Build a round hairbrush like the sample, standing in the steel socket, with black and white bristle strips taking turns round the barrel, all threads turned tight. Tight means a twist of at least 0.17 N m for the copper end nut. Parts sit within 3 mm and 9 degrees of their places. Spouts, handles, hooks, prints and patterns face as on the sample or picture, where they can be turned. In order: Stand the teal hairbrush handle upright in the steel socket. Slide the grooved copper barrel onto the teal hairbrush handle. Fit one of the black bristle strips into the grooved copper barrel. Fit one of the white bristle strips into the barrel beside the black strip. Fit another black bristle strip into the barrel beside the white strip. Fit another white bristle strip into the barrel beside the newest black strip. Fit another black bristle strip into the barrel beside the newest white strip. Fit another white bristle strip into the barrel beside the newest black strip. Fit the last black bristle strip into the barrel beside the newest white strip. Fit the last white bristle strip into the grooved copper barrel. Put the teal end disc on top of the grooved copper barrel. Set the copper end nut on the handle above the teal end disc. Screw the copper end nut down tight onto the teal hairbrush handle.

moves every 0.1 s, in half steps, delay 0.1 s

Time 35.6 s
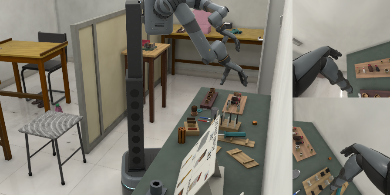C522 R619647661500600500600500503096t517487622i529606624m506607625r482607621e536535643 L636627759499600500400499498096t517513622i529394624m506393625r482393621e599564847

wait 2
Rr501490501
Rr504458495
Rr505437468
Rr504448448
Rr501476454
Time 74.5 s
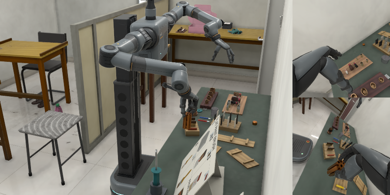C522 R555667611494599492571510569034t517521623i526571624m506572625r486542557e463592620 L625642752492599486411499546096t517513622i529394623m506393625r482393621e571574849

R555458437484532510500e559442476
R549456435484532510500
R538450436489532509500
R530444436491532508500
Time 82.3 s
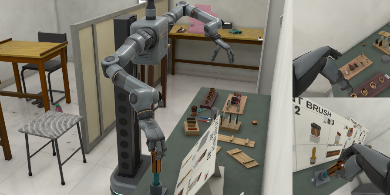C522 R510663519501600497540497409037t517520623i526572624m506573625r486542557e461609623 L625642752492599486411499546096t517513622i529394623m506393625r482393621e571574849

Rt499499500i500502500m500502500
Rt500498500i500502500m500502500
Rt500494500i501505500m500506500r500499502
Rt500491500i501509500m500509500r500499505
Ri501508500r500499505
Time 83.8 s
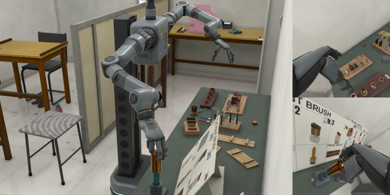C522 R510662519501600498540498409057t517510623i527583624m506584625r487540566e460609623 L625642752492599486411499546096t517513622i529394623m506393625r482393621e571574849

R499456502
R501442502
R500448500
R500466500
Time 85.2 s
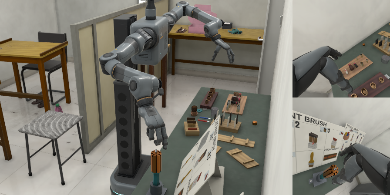C522 R510650519500600498540498409065t516494624i528601625m506549596r487540566e459605623 L625642752492599486411499546096t517513622i529394623m506393625r482393621e571574849

hold
hold
Rm500500497
hold
hold
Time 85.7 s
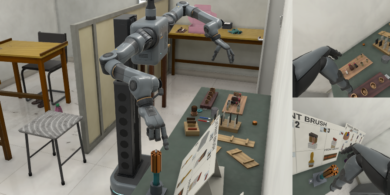C522 R510650519500600498540498409071t516487622i529605624m506544575r487540566e459605623 L625642752492599486411499546096t517513622i529394623m506393625r482393621e571574849

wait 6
R505502512498498499500t500512502i499495501
R509506526496494499500t500518502i499489501
R515510540493490496500t500517502i499489501e465512527
R520512552489488495500t501513500i499488500
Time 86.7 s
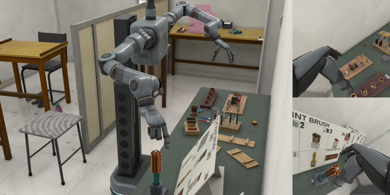C522 R512651524502600494544494411051t516502624i528595625m506544575r487540566e455607626 L625642752492599486411499546096t517513622i529394623m506393625r482393621e571574849

R527514563487486496500t500512500i499488500
R533518571484484497500t500514500i499488500
R543520580482484499500t500514500i499488500
R549522588482484499500t500510500i499488500
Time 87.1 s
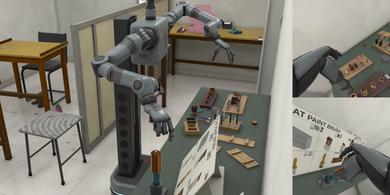C522 R519655539505598482554482417028t517518624i527581625m506544575r487540566e446614636 L625642752492599486411499546096t517513622i529394623m506393625r482393621e571574849

R552522591484482499500t500507500i499488500
R552522591484484499500t500506500i499488500
R552522589485486502500t500505500
R553522587487486502500t500504499i499495499m500500499
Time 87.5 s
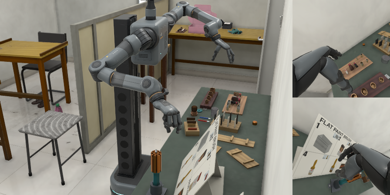C522 R530659557508596472562473426014t517525624i525568625m506544575r487540566e442621645 L625642752492599486411499546096t517513622i529394623m506393625r482393621e571574849

R552522589489488503500t500501500i500497500e502536536
R552522589489488503500i500499500e507536533
R555520588491488503500t500505499i499494499m500500499r500500499e510538530
R555520588491490503500t500502500i500498500m500500501r500500501e515538526
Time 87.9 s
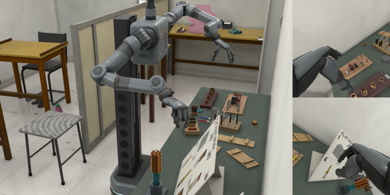C522 R543664578509592463570468436009t517528624i525563625m506544574r487540566e443632655 L625642752492599486411499546096t517513622i529394623m506393625r482393621e571574849

R555522588493490504500t500503499i500497499m500499500r500500501
R553522587494490506500t501508498i500493498m500499498r500500498
R553520585494492506500t500501500i500499500m500499500r500500499
R555520586496492507500t501505499i500495499m500500499r500500499
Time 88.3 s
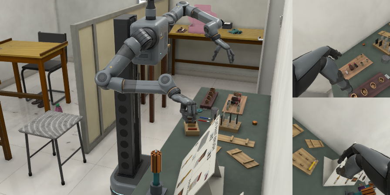C522 R555668598507590457575467443000t517534622i524557623m506543573r487540565e448641660 L625642752492599486411499546096t517513622i529394623m506393625r482393621e571574849

R555520586498492508500t499496501i500505501m500501502r500500502
R555520586498492508500e539530497
R555520586498494508500m500500501r500500501e545530495
R556520584499494510500i500502501
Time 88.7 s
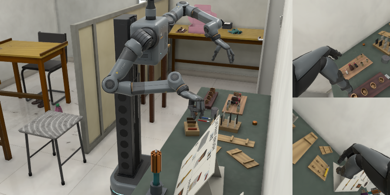C522 R567673617504589455580470448005t517531623i525561624m506544575r487540567e457648660 L625642752492599486411499546096t517513622i529394623m506393625r482393621e571574849

R558522585501494511500
R560522585503494511500
R560520583502494513500
R561522581504496514500
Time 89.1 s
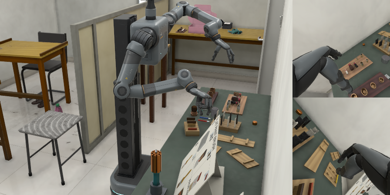C522 R579677633499590456584476451006t517530623i525562625m506544575r487540567e468655661 L625642752492599486411499546096t517513622i529394623m506393625r482393621e571573849

R563522582505496516500
R564522578507496517500e595526518
R562522571509498519500
R557522559509498519500
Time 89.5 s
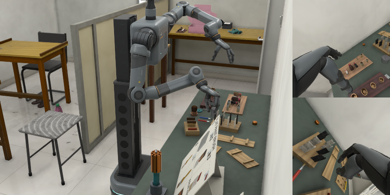C522 R594683653487591460588492452006t517530623i525562625m506544575r487540567e494663666 L625642752492599486411499546096t517513622i529394623m506393625r482393621e571574849

R544516543506498514500
R525510527503498509500
R511504512503500503500
hold
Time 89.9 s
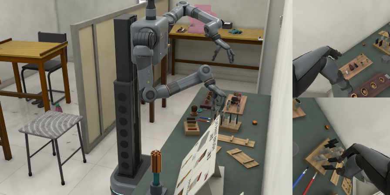C522 R600685659480590462588500453006t517530623i525562625m506544575r487540567e504664669 L625642752492599486411499546096t517513622i529394623m506393625r482393621e571574849

hold
hold
hold
R497506497
R493514496500498500500
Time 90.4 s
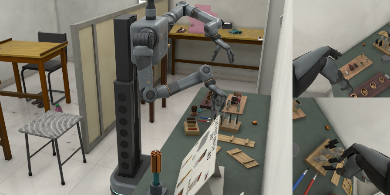C522 R600685659480591463588500453006t517530623i525562625m506544575r487540567e504664670 L625642752492599486411499546096t517513622i529394623m506393625r482393621e571574849

R492524498
R494528498
R498526499
R500520500
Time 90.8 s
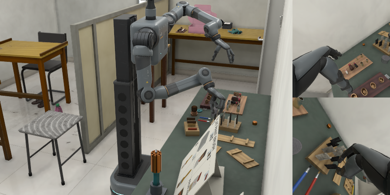C522 R599690659481591463589500454006t517530623i525562625m506544575r487540567e501664669 L625642752492599486411499546096t517513622i529394623m506393625r482393621e571574849

R500510500
hold
hold
hold
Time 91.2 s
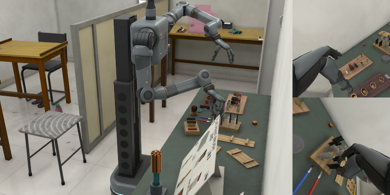C522 R599692659481591463589500454006t517530623i525562625m506544575r487540567e501664669 L625642752492599486411499546096t517513622i529394623m506393625r482393621e571574849

Rt505501501i500495498
hold
Rt505502501i500495498
Rt502504500i499495498
Rt501505500i499495498
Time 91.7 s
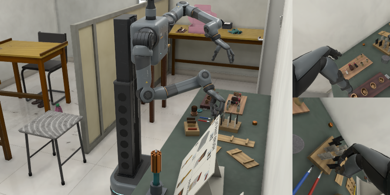C522 R599692659481591463589500454003t521531624i524557623m506544575r487540567e501664669 L625642752492599486411499546096t517513622i529394623m506393625r482393621e571574849

Rt501505499i500495498
Rt501506499i500495498
Rt501506499i500495498
hold
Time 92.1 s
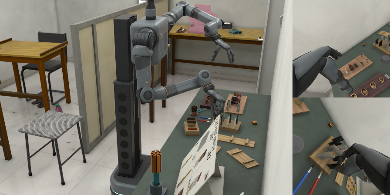C522 R599692659481591463589500454000t522536624i524552621m506544575r487540567e501664669 L625642752492599486411499546096t517513622i529394623m506393625r482393621e571574849

Rt501506499
Rt502507499
Rt502508498
R500498500t502509498
R500488500
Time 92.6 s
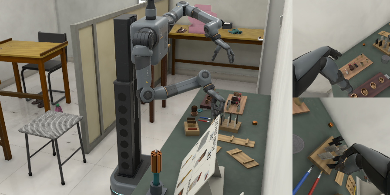C522 R599692659481591463589500454000t523538624i524553622m506544575r487540567e501664670 L625642752492599486411499546096t517513622i529394623m506393625r482393621e571574849

R500476500
R500462500
R500448500
R500432500
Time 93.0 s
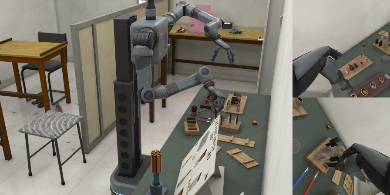C522 R599684659481591463589500454000t523539624i524554622m506544575r487540567e503664670 L625642752492599486411499546096t517513622i529394623m506393625r482393621e571574849

R500424500e531496495
R500438500
R500462500
R500482500
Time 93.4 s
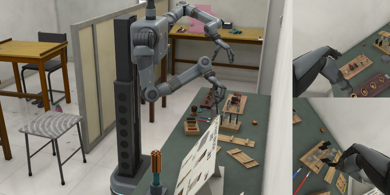C522 R599671659481591463589500454000t523539624i524554622m506544575r487540567e508663669 L625642752492599486411499546096t517513622i529394623m506393625r482393621e571574849

hold
hold
hold
R495498488500502500500
R487496473500506500500
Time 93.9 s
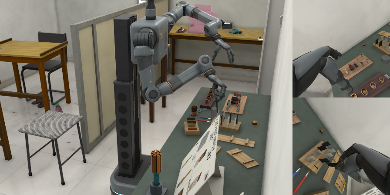C522 R599670658481591463589500454000t523539624i524554622m506544575r487540567e508663669 L625642752492599486411499546096t517513622i529394623m506393625r482393621e571574849

R475492453501510502500
R467490438501512502500
R467490436502512501500
R470490441500512500500
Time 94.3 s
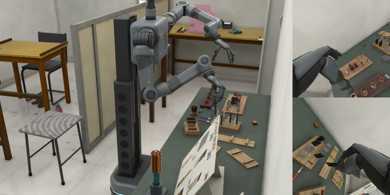C522 R594669649477591465585501448000t523539624i524554622m506544575r487540567e505663667 L625642752492599486411499546096t517513622i529394623m506393625r482393621e571574849

R463486435499514502500
R452482423501516502500
R447478415502518501500e476494476
R445478412502518501500
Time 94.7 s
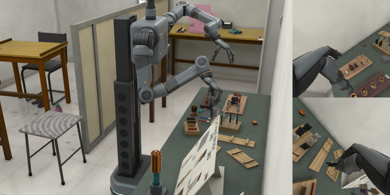C522 R584665632473591469578503438000t523539624i524554622m506544575r487540567e499662663 L625642752492599486411499546096t517513622i529394623m506393625r482393621e571574849

R445476412499518502500
R445474414499518502500
R445472414501518502500
R445472412501518502500
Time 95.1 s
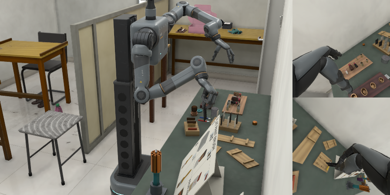C522 R571660613468591474569504428000t523539624i524554622m506544575r487540567e497661658 L625642752492599486411499546096t517513622i529394623m506393625r482393621e571574849

R446472410499518502500
R448472411499518502500
R449470413501518502500e500482460
R450468411501518502500
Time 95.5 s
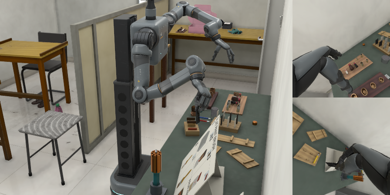C522 R559654593463591480558506419000t523539624i524554622m506544575r487540567e497658651 L625642752492599486411499546096t517513622i529394623m506393625r482393621e571574849

R450470410499518502500
R452470410500518500500
R452470410502518501500
R453470408501518502500
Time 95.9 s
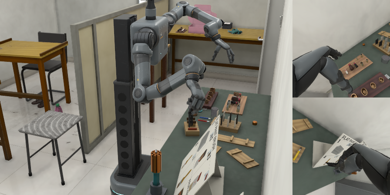C522 R548647573460591487546508412000t523539624i524554622m506544575r487540567e499652641 L625642752492599486411499546096t517513622i529394623m506393625r482393621e571573849

R455470407499518502500
R455472407499520502500
R453474406499522502500
R455474407499522502500
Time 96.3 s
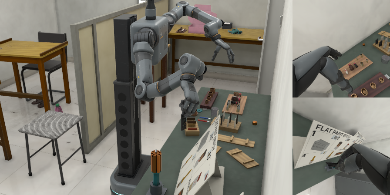C522 R538640553457590495532510406000t523539624i524554622m506544575r487540567e502643631 L625642752492599486411499546096t517513622i529394623m506393625r482393621e571573849

R453478406501522502500
R449482405501522502500
R446486408499524502500
R443494414499524502500
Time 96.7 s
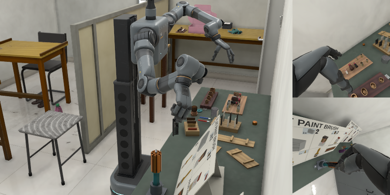C522 R527636533456590504515512402000t523539624i524554622m506544575r487540567e505630620 L625642752492599486411499546096t517513622i529394623m506393625r482393621e571573849

R446510429499522502500
R454524451499518504500
R475530473
R492530491498502501500
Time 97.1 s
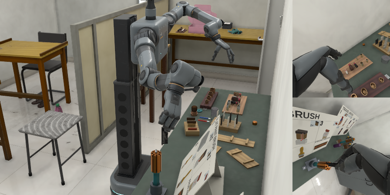C522 R516639519456589512499513401000t523539624i524554622m506544575r487540567e507621616 L625642752492599486411499546096t517513622i529394623m506393625r482393621e571573849

R500520500
hold
hold
hold
